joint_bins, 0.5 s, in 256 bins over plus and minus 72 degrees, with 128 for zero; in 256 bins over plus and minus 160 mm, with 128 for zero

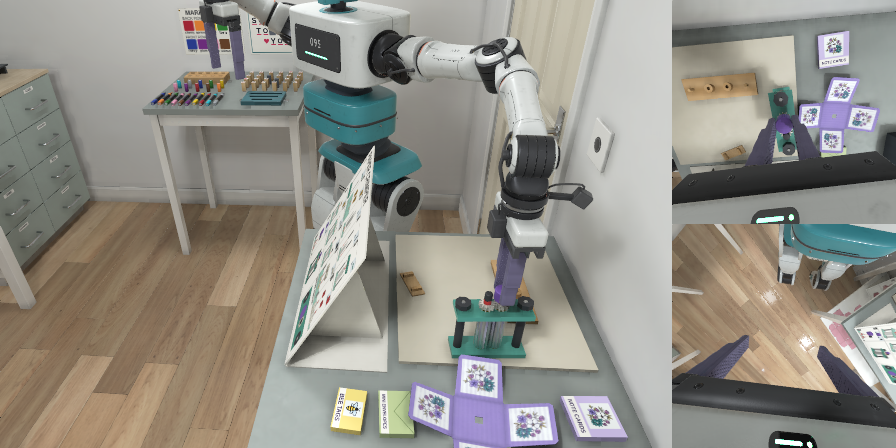R joints 128 34 -92 107 -54 99 -105, 354 -118 1167, 0 0 -100, 0 100 0, 128. L joints -21 103 -6 48 -62 79 98, 297 759 953, 1 0 -100, 63 78 1, 29. Torso joints 379. Base. Camera 925 1124 1539, -49 -68 -55, -80 61 -3

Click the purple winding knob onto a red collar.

128 128 128 128 128 128 128 255 128 128 128 128 128 128 128 41 128 128 128 128
